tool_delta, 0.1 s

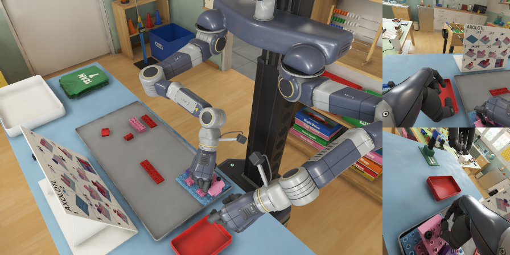R 22 807 599, 0 100 0, -33 0 -94, 0, tips 18 34 107, 19 54 108, 7 44 66, -10 42 58, -21 41 53. L 46 699 449, -40 73 56, 74 -10 66, 15, tips 17 -26 107, 17 -67 108, 6 -44 74, -10 -40 66, -22 -39 59. Base. Camera 1649, -3 67 74, 100 4 0

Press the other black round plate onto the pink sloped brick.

R500500500t500503498i501497499m500500499r500500500l500500500 L500500500500500500501t500501500i500500500m500500499r500500500l500500500 B500500500
